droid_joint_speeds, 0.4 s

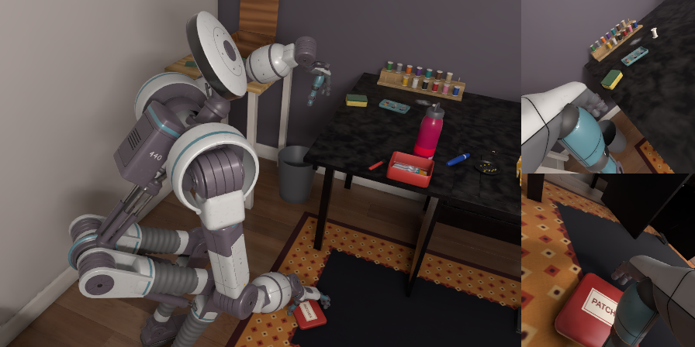R joints 43 5 -34 59 -36 -33 67, 605 -53 32, 2 0 -100, 99 -11 2, 119, tips 22 -26 145, 30 142 146, 6 142 147. L joints 105 54 -44 113 46 -107 65, 789 335 870, 0 0 -100, -87 -49 0, 119, tips 21 12 152, 30 -128 154, 5 -128 155. Torso joints 188. Base. Camera -211 -1102 1643, 38 73 -56, 90 -43 5

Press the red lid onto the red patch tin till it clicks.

[0.01, -0.01, 0.01, -0.05, -0.03, 0.03, 0.03, 0.00, 0.000, 0.000, 0.000, 0.000, 0.000, 0.000, 0.000, 0.000, 0.000, 0.00, 0.00, 0.00, 0.00, 0.00, 0.00, 0.00, 0.00, 0.000, 0.000, 0.000, 0.000, 0.000, 0.000, 0.000, 0.000, 0.000, 0.000, 0.000, 0.000, 0.000]
